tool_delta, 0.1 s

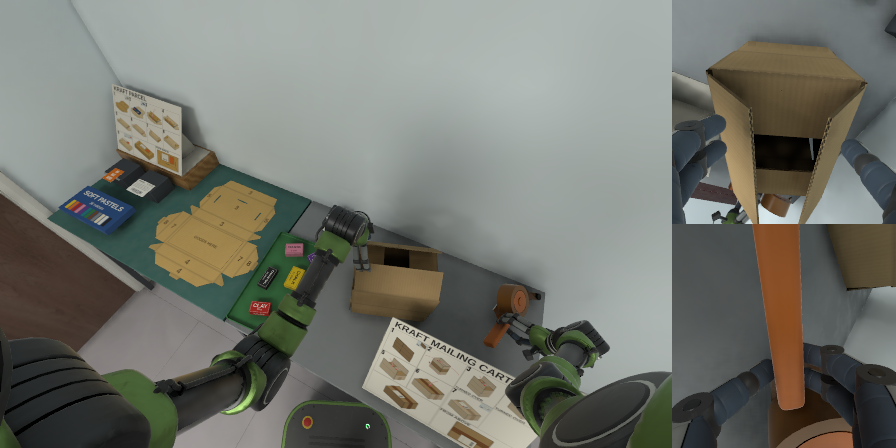R 551 968 295, -45 66 60, -41 -75 52, 15, tips 0 -14 144, 12 19 147, -12 19 147. L 89 757 449, 26 97 -5, 16 0 99, 95, tips 0 57 145, 12 -55 147, -12 -56 147. Base. Camera 1032, 0 81 59, 100 0 0

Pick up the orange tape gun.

R493516498473486520485t500523489i500477490m500475488 L500500500500500500501t500500500i500500500m500500500 B500500500
